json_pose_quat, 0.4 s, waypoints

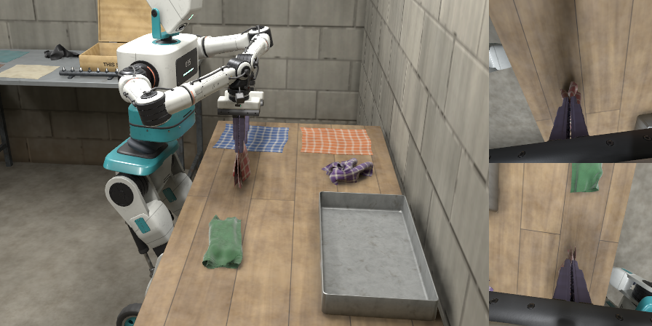R 416 -257 154, 0 0 -100, -98 -18 0, 3. L 394 -138 133, 5 -29 -96, 98 18 0, 3. Base. Camera 914 -1910 876, -25 88 -41, 96 28 0
{"right": {"position": [0.416, -0.257, 0.154], "rotation": [0.001, -0.767, 0.642, 0.001], "gripper": 0.003}, "left": {"position": [0.394, -0.138, 0.133], "rotation": [0.114, 0.634, 0.759, -0.096], "gripper": 0.003}, "base": [0.000, 0.000, 0.000]}

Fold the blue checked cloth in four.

{"right": {"position": [0.422, -0.255, 0.145], "rotation": [-0.018, -0.767, 0.642, 0.006], "gripper": 0.001}, "left": {"position": [0.400, -0.136, 0.124], "rotation": [0.110, 0.630, 0.759, -0.120], "gripper": 0.006}}
